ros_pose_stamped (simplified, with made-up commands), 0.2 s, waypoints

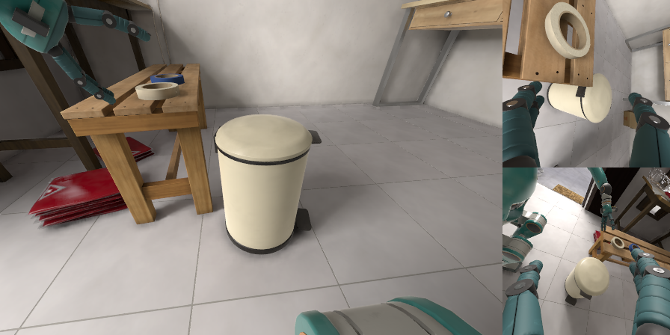R 442 -276 738, 12 82 -55, 90 14 41, 126, tips 0 -75 146, 12 74 147, -12 74 147. L 642 154 517, 45 -64 -62, 2 -69 73, 126, tips 0 73 146, 12 -72 147, -12 -72 147. Camera 187 -16 560, 81 -15 -56, -19 -98 0
right_pose: {position: {x: 0.4425, y: -0.2758, z: 0.7377}, orientation: {x: -0.498, y: -0.728, z: -0.425, w: 0.206}}
right_gripper: {position: 0.1261}
right_thumb: {thumb_x: 0.0000, thumb_y: -0.0749, thumb_z: 0.1456}
right_index: {index_x: 0.0115, index_y: 0.0736, index_z: 0.1467}
right_middle: {middle_x: -0.0115, middle_y: 0.0736, middle_z: 0.1467}
left_pose: {position: {x: 0.6419, y: 0.1541, z: 0.5173}, orientation: {x: 0.894, y: 0.099, z: 0.211, w: 0.383}}
left_gripper: {position: 0.1261}
left_thumb: {thumb_x: 0.0000, thumb_y: 0.0731, thumb_z: 0.1456}
left_index: {index_x: 0.0115, index_y: -0.0723, index_z: 0.1466}
left_middle: {middle_x: -0.0115, middle_y: -0.0719, middle_z: 0.1468}

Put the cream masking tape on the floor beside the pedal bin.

right_pose: {position: {x: 0.4425, y: -0.2759, z: 0.7377}, orientation: {x: -0.498, y: -0.728, z: -0.425, w: 0.206}}
left_pose: {position: {x: 0.6646, y: 0.1456, z: 0.5315}, orientation: {x: 0.919, y: 0.059, z: 0.229, w: 0.315}}
left_thumb: {thumb_x: 0.0000, thumb_y: 0.0730, thumb_z: 0.1457}
left_index: {index_x: 0.0115, index_y: -0.0722, index_z: 0.1467}
left_middle: {middle_x: -0.0115, middle_y: -0.0725, middle_z: 0.1470}
